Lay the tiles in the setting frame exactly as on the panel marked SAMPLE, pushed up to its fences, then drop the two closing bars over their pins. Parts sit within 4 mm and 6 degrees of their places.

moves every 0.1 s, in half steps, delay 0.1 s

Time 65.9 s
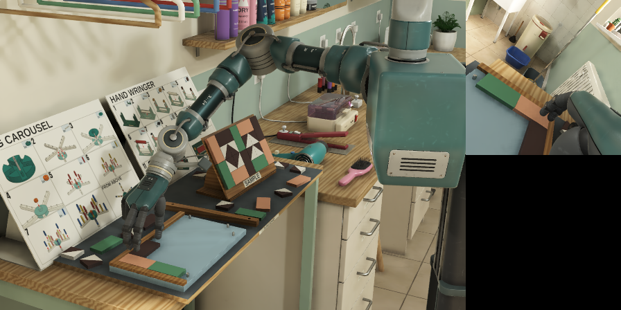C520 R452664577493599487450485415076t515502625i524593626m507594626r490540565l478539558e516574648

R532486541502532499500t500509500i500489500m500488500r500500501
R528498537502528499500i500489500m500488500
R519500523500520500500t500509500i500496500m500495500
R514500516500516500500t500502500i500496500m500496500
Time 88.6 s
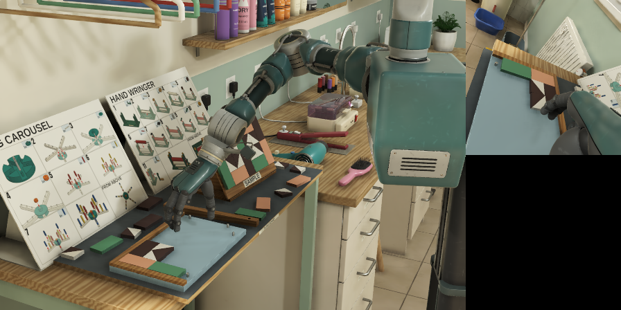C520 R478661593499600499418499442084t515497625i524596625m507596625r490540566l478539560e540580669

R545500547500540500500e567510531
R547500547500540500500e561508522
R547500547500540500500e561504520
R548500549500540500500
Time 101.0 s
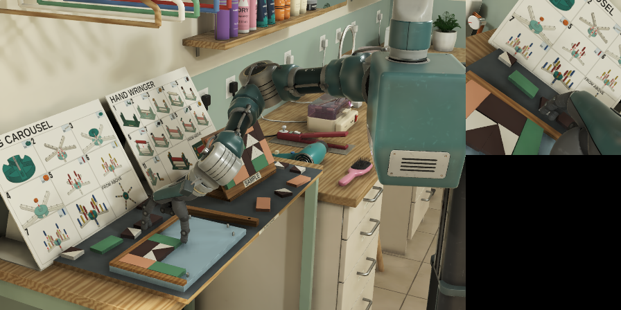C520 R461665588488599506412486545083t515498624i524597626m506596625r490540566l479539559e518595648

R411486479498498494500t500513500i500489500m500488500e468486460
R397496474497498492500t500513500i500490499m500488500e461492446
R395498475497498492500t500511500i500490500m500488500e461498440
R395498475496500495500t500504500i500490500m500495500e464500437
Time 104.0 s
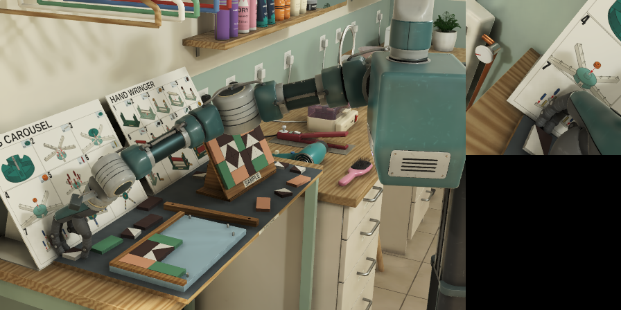C520 R412673577499600501411498545040t515517624i524572625m506571626r490540566l478539559e502600610

Rt500506500i500495500
Rt500507500i500494500
Ri500494500
Rt500503499i500499499m501500500
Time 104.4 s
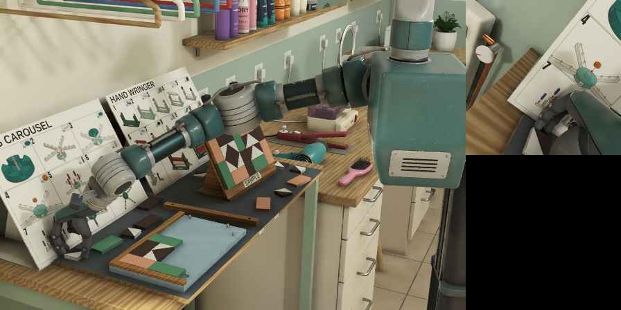C520 R412673577499600500411499545037t515517625i524566626m506573625r490540566l478539559e502600610

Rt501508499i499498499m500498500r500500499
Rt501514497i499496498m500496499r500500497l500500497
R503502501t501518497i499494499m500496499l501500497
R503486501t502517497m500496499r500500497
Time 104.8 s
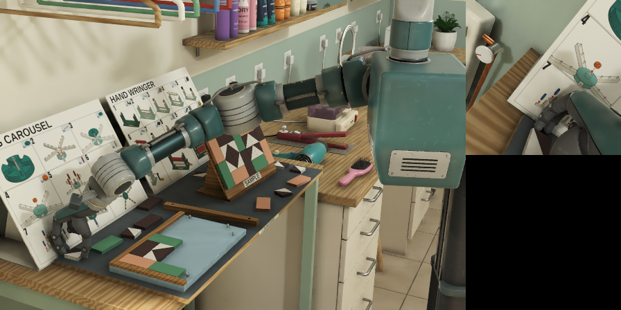C520 R412673576499600500411499545036t515517625i524565625m506571625r490540565l478539559e502600610

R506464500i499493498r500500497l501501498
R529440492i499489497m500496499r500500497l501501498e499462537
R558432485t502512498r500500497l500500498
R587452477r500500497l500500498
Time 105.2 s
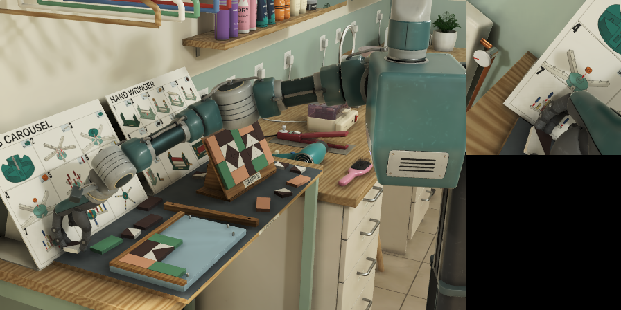C520 R414667576498600501411498545031t514522624i524567626m506569624r490540562l479540555e502596614

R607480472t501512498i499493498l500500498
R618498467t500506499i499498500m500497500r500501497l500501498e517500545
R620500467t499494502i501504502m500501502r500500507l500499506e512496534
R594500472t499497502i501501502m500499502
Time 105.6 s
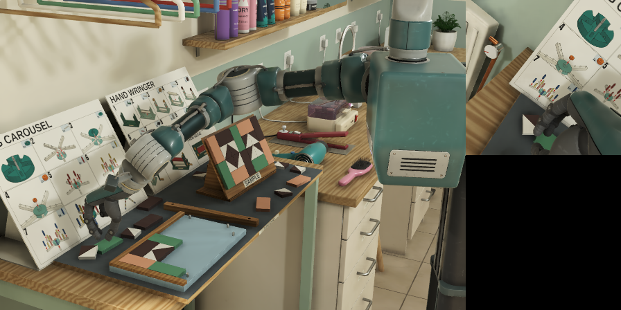C520 R433661572497600501411497545011t516535622i523557623m506565623r490540559l479540553e505593626

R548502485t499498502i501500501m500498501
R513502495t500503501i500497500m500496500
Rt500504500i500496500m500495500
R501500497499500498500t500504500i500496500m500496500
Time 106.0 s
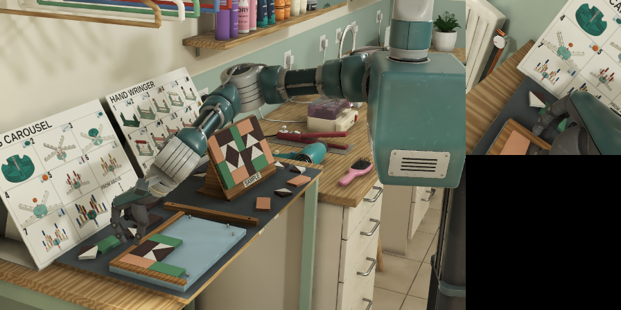C520 R445661568498600501411498545013t515532624i524557625m506563625r490540566l479539559e506593629

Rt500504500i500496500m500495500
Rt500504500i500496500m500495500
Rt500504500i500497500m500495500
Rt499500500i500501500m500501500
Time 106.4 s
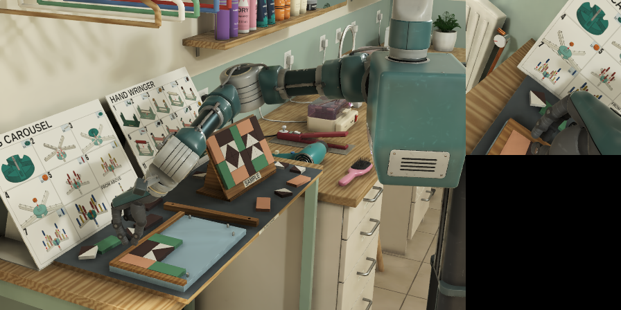C520 R445661568499600501411499545003t515537624i524553625m506557625r490540566l479539559e506593629

R490498502500494500500t500492500i500513501m500508500
R471498508501484502500t500486500i501518501m500514500
R454498515501474502500t500482500i500519500m500517500
R445500518500468500500t500484500i500516499m500515500
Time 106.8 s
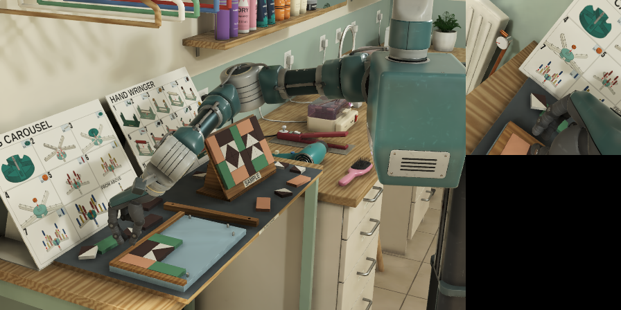C520 R442661569498600500408498540015t515532624i524562626m506563625r490540566l479539559e506592629

R442498517503468497500
R445498514508470493500e490486484
R448498508514472491500e485484471
R452498509517474487500t500499500e481488460
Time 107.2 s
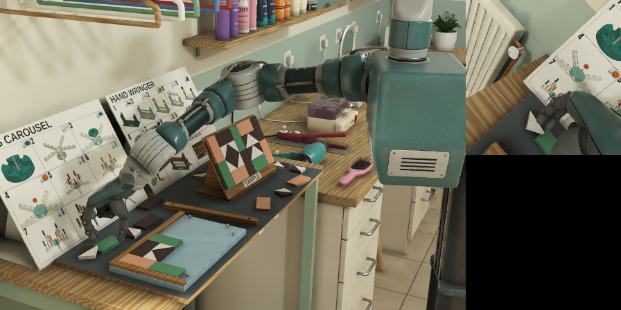C520 R431661573501600503402501519045t515517624i524577625m506577625r490540566l479539559e506591630

R458502509517478487500e482498456
R462506507516480490500e487500458
R476508504511486494500
R492504501506494498500
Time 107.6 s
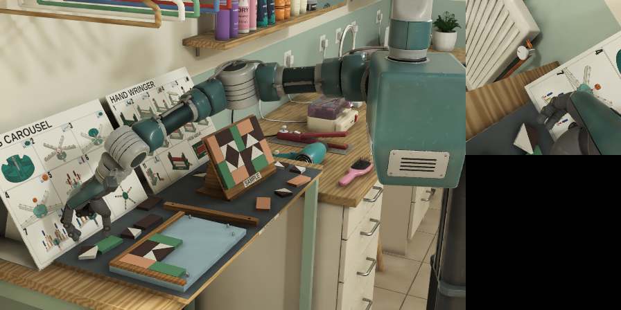C520 R422662575509599515400508503047t515516624i524578625m506578625r490540566l479539559e503589621

hold
hold
hold
hold
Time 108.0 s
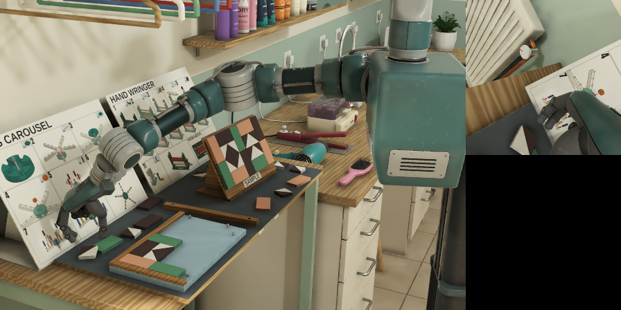C520 R420663576509598517400509501047t515516624i524578625m506578625r490540566l479539559e502589620

R501520496499502498500
R501538496499504496500
R501544496
R501532497
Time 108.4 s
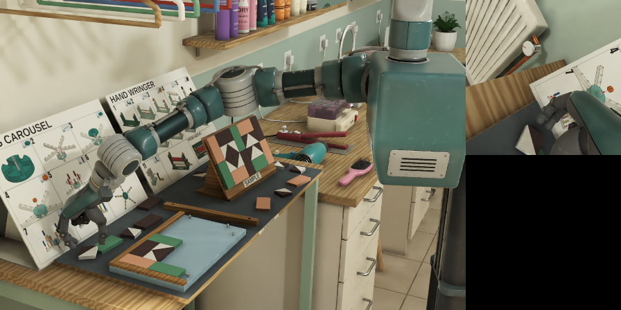C520 R420668576511598516401511502047t515516624i524578625m506578625r490540566l479539559e502592618

R504520499
R504512499
R502506499
hold
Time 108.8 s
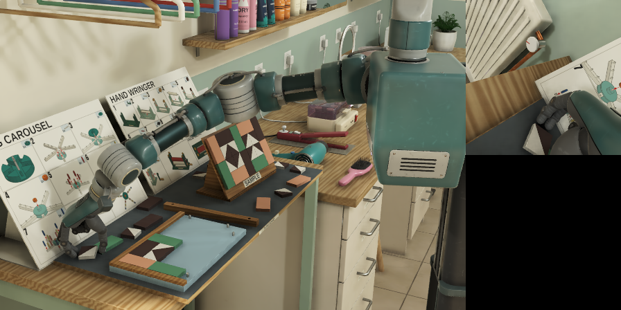C520 R420672576511598516401511502047t515516624i524577625m506578625r490540566l479539559e502595616

hold
Rt500503500i500498501m500497500
Rt500505500i500496500m500495500
Rt500505500i500496500
Rt500504500i500495500m500495500
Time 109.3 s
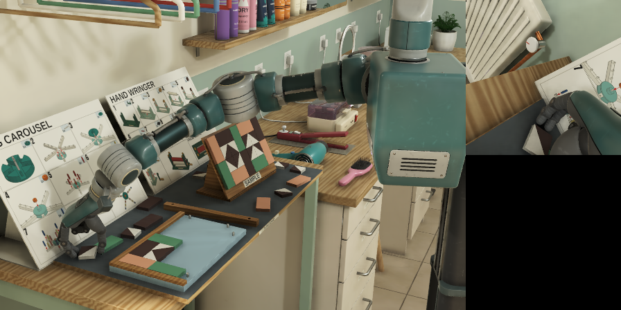C520 R420672576511598516401511502041t515519624i524576625m506574625r490540566l479539559e502595616

Rt500504500i500495500m500495500
Rt500504500m500495500
Rt500501500i499495500m500499500
Rt500499500i500495500m500501500
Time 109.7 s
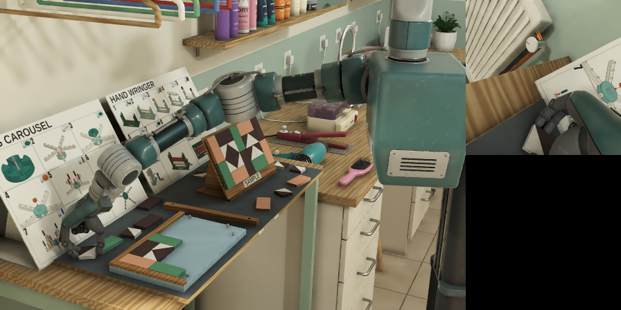C520 R420672576511598516401511502034t515522625i524572625m506570626r490540566l479539559e502595616

Ri500495500
Rt500504499i500499499m500497499
Rt501511498i499498499m500495499r500500498l500500498
Rt501515497i499495499m500493498r500500497l501500497
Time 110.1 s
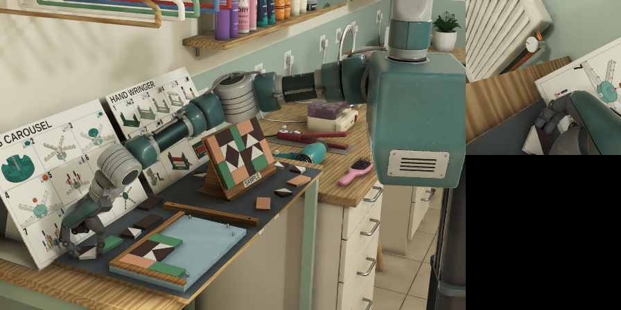C520 R420672576511598516401511502034t515521624i524570625m506570625r490540566l479539559e502595616

Ri499494499
Rr500500497l501501497
Rm499493498r500500497
Rl500500498
Rr500500497l500500498
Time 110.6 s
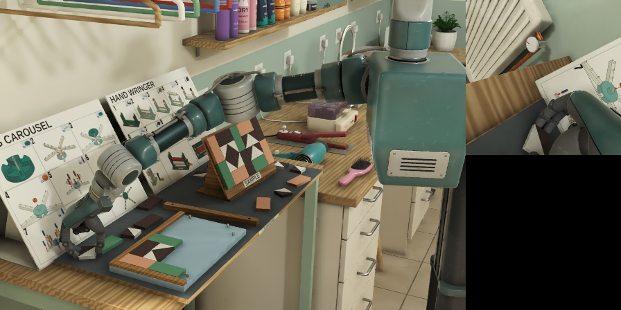C520 R420672576511598516401511502031t515523624i524570625m507570625r490540562l479540555e502595616

R503496497
R504484499r500500497l500501498
R508466497
R523448494495506504500
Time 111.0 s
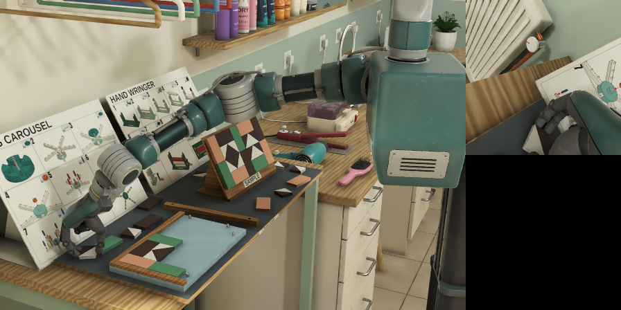C520 R420671576511598516401511502031t515523624i524570625m506570625r491540559l479540553e502594617

R546444487492512507500r499501499l500501499e508468544
R574458481487518511500e518474560
R595482476484522514500e521492558
R605498472484526514500r500501499l500501499e522508547
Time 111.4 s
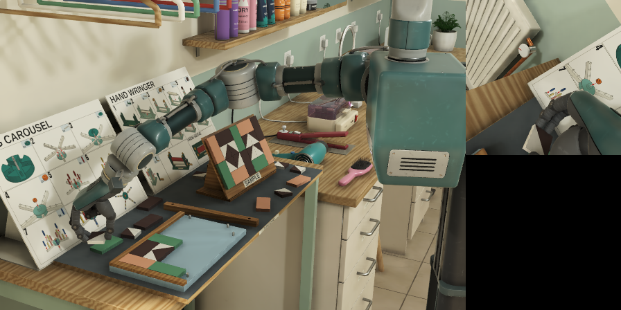C520 R428661573507599511401506509031t515523624i524570625m506570625r490541557l478541552e504588626

R606500470485526512500
R605500468492526507500
R603502469497526503500r500502499
R602502469500524500500e497518486
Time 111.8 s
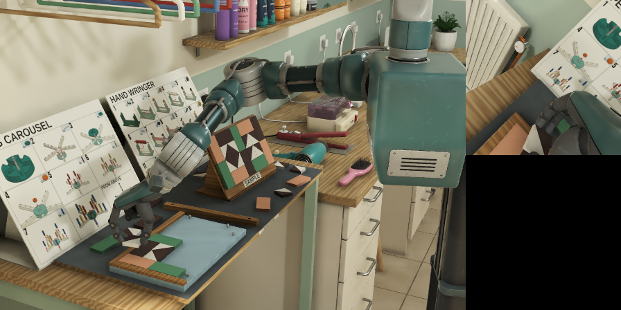C520 R449661568499600500404499527031t515523624i524570625m506570625r490541556l478542551e508591634

R595504469501524497500e493514481
R577512476501518497500e494520479
R553518483501514497500e496520482
R528514490
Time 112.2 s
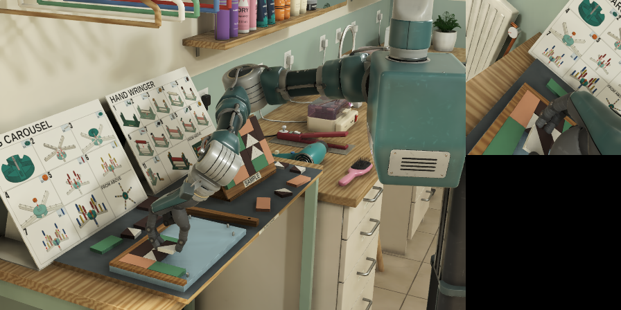C520 R467662562498600500409498542031t515523624i524570625m506570625r490543556l478542551e508595631

R512506493
hold
hold
R502516495500498500500
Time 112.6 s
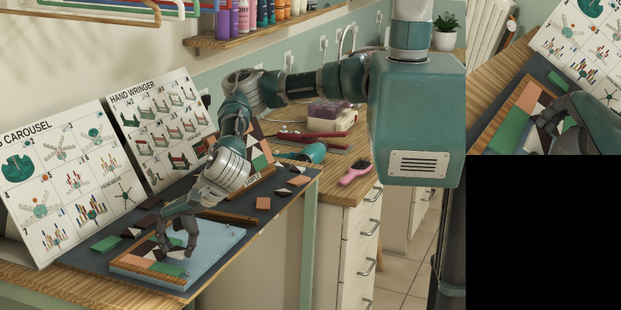C520 R471663561499600501410499545031t515523624i524570625m506570625r490543556l478542551e507596630

R502532495500496500500
R502534495500496500500
R501522496t499512498
R500512494
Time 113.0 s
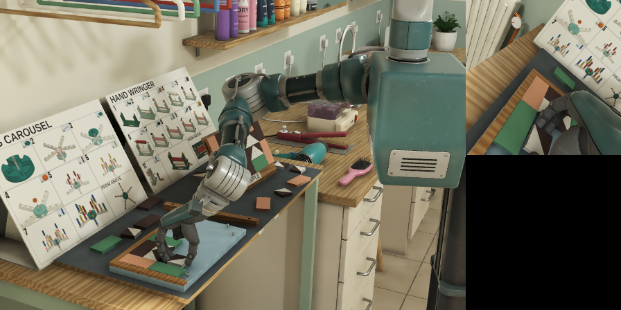C520 R471669561499600501410499543031t515523624i524570625m506570625r490543556l478542551e508599629

R497504492t500509498i499495499m500495498
R501504496t501503500i500499500m500498500
Rt502500500i500501500m500501500
R504504499t502499500i500502500m500501500
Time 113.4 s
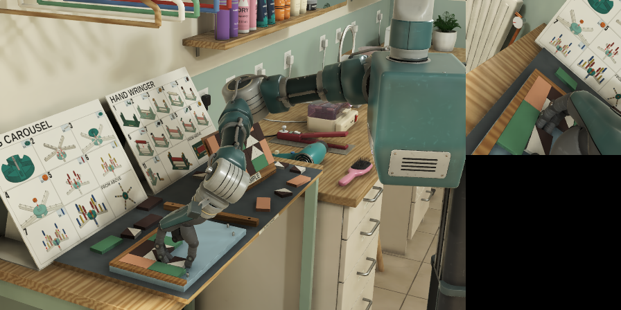C520 R470669560499600500410499543032t513523624i523570625m506570626r490543556l478542551e508600628

R506504498501500504500t502498500i500503500m500502500
R508500499507500512500t502497500i500503500m500502500
R510496498513500523500t502495500i500503500m500503500
R512492498515500529500e492502477
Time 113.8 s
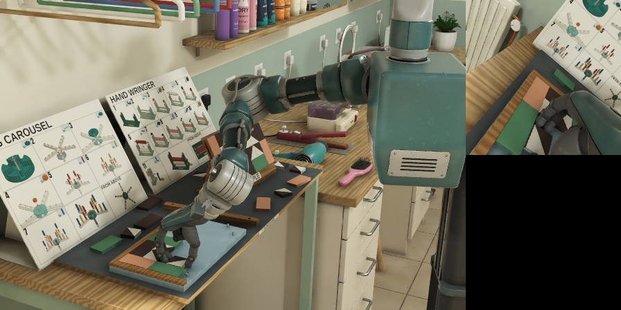C520 R471669561494600503410493542036t515522624i524573625m506573626r490543556l478542551e508600628

R511492500513500529500t501495501e492500477
R498494505509500520500t501496501
R482496509
R473500512t500499500
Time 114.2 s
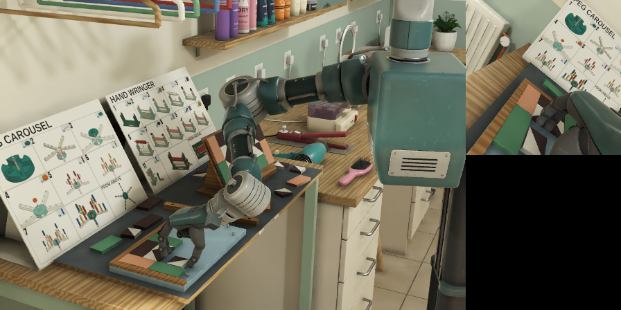C520 R471667561478597510412476541043t516517625i524575625m506575626r490543556l478542551e506600625

R472500510t499501500
R479500508
R486500503
R494500502t500502500
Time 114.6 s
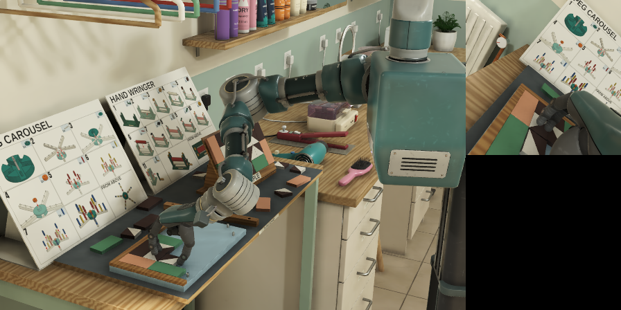C520 R465667564478597511412476541043t515517625i524575625m506575626r490543556l478542551e506599626

hold
Rt500502499
hold
R503500497t500502499
R507496495t500503500
R511488494
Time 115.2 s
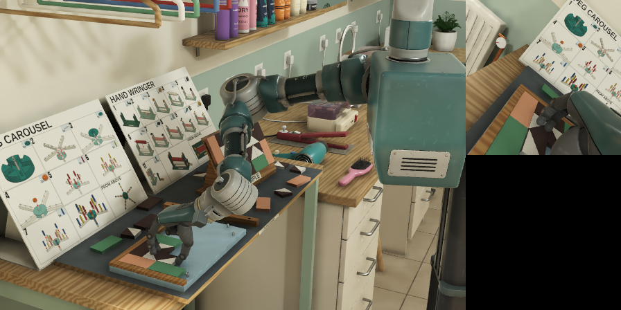C520 R465668564478597511412476541043t515517624i524575625m506575626r490543556l478542551e507599626

R503472503
R492460518499498496500t500497500i500503500m500503500r500498504l501498503e503468525
R472468544495496493500r500499504l500499503e514456555
R454484566494494489500r500498507l500499504
